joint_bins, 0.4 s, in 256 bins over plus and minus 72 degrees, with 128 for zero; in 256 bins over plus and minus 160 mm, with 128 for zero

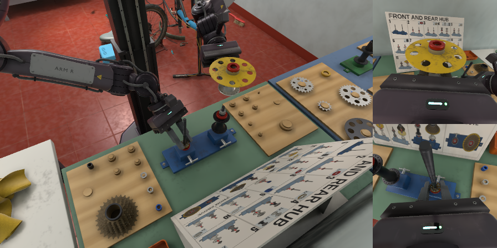R joints 31 38 -96 101 25 -49 59, 424 -41 80, 66 22 -72, 31 -95 0, 26. L joints 5 54 -83 122 64 -13 24, 398 121 241, 94 -25 -21, -26 -97 0, 24. Torso joints 899. Base. Camera 746 -216 653, -53 30 -80, 49 87 0

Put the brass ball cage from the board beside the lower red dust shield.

128 128 128 128 128 128 128 97 128 128 128 128 128 128 128 0 128 128 128 128
